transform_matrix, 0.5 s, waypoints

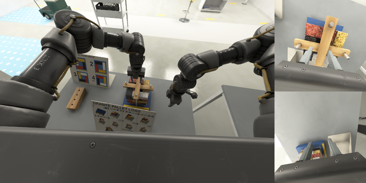R 381 -200 256, 0 0 -100, -99 11 0, 50. L 534 24 260, 0 0 -100, -11 -99 0, 50. Base. Camera 119 1 797, 52 2 -86, 4 -100 0
right matrix: -0.107 -0.994 0.002 0.381 -0.994 0.107 0.003 -0.200 -0.003 -0.001 -1.000 0.256; gripper: 0.050
left matrix: 0.994 -0.107 0.000 0.534 -0.107 -0.994 -0.002 0.024 0.000 0.001 -1.000 0.260; gripper: 0.050
base: 0.000 0.000 0.000

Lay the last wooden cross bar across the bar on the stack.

right matrix: -0.101 -0.995 0.002 0.381 -0.995 0.101 -0.004 -0.199 0.004 -0.002 -1.000 0.256
left matrix: 0.994 -0.108 0.000 0.480 -0.108 -0.994 0.002 0.128 -0.001 -0.002 -1.000 0.283
